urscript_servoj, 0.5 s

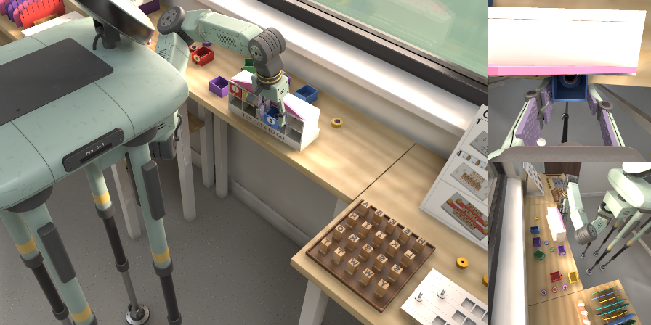R joints -43 106 57 130 66 104 83, 531 -137 1008, 18 0 -98, 7 -100 1, 49. Torso joints 612. Base. Camera -265 -789 1862, 51 48 -71, 70 -71 2
servoj([-0.7526, 1.8586, 0.9884, 2.2699, 1.1453, 1.8097, 1.4406])
rq_move(151)
set_torso([0.612])
set_base([0.000, 0.000, 0.0000])

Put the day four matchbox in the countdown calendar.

servoj([-0.7526, 1.8565, 0.9913, 2.2599, 1.1471, 1.8159, 1.4589])
rq_move(157)
